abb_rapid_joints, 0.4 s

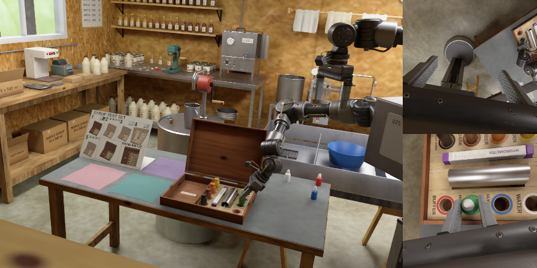R joints 62 68 -102 107 -34 -51 -37, 478 -508 84, 48 -31 -82, -54 -84 0, 29. L joints 159 -17 -138 70 -17 83 -153, 452 -70 653, 0 0 -100, 0 -100 0, 110. Torso joints 859. Base. Camera 1311 874 924, -38 -87 -32, -92 38 6
T_ROB_R: MoveAbsJ [62.3,68.1,-102.2,106.9,-34.1,-50.8,-36.8], vmax, fine, tool0;
T_ROB_R: g_MoveTo 29.1;
T_ROB_L: MoveAbsJ [159.4,-17.0,-138.1,70.0,-17.1,83.5,-152.5], vmax, fine, tool0;
T_ROB_L: g_MoveTo 110.0;
Set_torso [858.8];
Set_base [0.0,0.0,0.0];

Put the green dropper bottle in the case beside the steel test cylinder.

T_ROB_R: MoveAbsJ [61.2,67.2,-102.6,104.8,-31.2,-50.1,-38.7], vmax, fine, tool0;
T_ROB_R: g_MoveTo 26.6;
